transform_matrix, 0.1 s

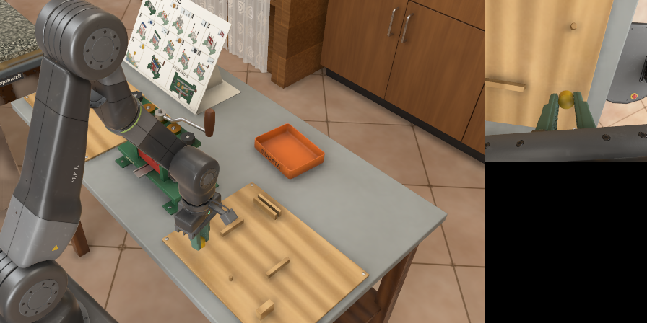R 423 -65 54, 0 0 -100, -99 -14 0, 21. Base. Camera -76 -621 994, 55 48 -68, 66 -75 1
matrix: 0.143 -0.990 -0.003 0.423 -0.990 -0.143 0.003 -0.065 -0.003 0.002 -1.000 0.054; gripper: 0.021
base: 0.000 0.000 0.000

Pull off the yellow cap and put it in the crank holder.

matrix: 0.143 -0.990 -0.001 0.424 -0.990 -0.143 -0.002 -0.074 0.002 0.001 -1.000 0.026; gripper: 0.000
